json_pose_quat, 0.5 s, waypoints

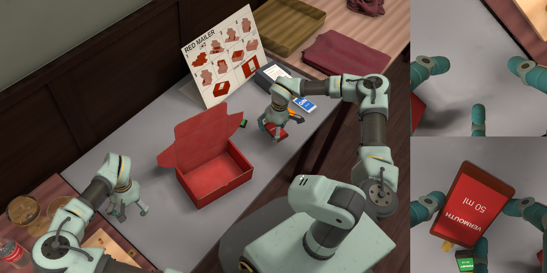R 509 -342 66, 0 0 -100, -1 100 0, 64, tips 0 -48 147, 29 20 146, -30 21 145. L 480 277 134, 0 0 -100, -3 100 0, 72, tips 0 44 147, 38 -22 147, -38 -22 147. Base. Camera -65 337 1185, 50 -32 -81, -54 -84 0
{"right": {"position": [0.509, -0.342, 0.066], "rotation": [0.000, -0.006, 1.000, 0.001], "gripper": 0.064, "thumb": [0.000, -0.048, 0.147], "index": [0.029, 0.020, 0.146], "middle": [-0.030, 0.021, 0.145]}, "left": {"position": [0.480, 0.277, 0.134], "rotation": [0.000, 0.016, -1.000, -0.002], "gripper": 0.072, "thumb": [0.000, 0.044, 0.147], "index": [0.038, -0.022, 0.147], "middle": [-0.038, -0.022, 0.147]}, "base": [0.000, 0.000, 0.000]}

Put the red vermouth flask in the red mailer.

{"right": {"position": [0.483, -0.259, 0.094], "rotation": [-0.002, -0.001, 1.000, 0.000], "gripper": 0.049, "thumb": [0.000, -0.029, 0.143], "index": [0.027, 0.007, 0.144], "middle": [-0.025, 0.008, 0.142]}}
